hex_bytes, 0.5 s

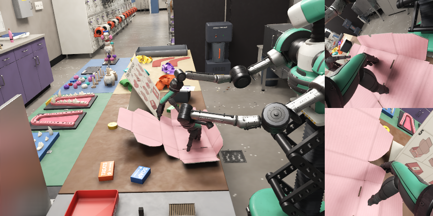R 8 631 1335, 23 95 -19, -95 26 19, 96, tips 15 -12 123, 21 107 123, 4 106 125, -13 107 122, -28 103 103. L 104 660 1095, -12 99 7, -48 0 -88, 91, tips 15 4 125, 21 -103 125, 4 -102 125, -13 -102 122, -28 -101 104. Base. Camera 1476, -2 40 92, 100 5 0

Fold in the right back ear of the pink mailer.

87D5D674A77C8334920008008008008067F480380080080080080080080080080080080080080080080010380F8027FD80081B800800800800800800800800800800800800800
